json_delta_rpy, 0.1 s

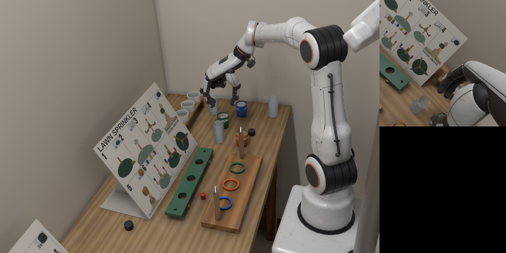R 503 -311 170, -1 -1 -100, 97 24 -1, 54, tips 22 28 176, 34 103 178, 9 103 177, -14 57 93, -30 56 84. Base. Camera -20 1006 1046, 37 -73 -57, -91 -39 -9

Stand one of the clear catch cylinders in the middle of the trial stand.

{"arm": {"position": {"x": 4.5, "y": 7.5, "z": -13.8}, "rotation": {"roll": -0.1, "pitch": -0.2, "yaw": 0.8}, "grip": 0.31, "thumb": {"thumb_x": 0.1, "thumb_y": 8.9, "thumb_z": -2.3}, "index": {"index_x": -1.0, "index_y": -5.0, "index_z": -1.2}, "middle": {"middle_x": 0.0, "middle_y": -3.8, "middle_z": -1.2}, "ring": {"ring_x": -0.5, "ring_y": 1.0, "ring_z": -3.4}, "little": {"little_x": -0.3, "little_y": -0.2, "little_z": -3.1}}}
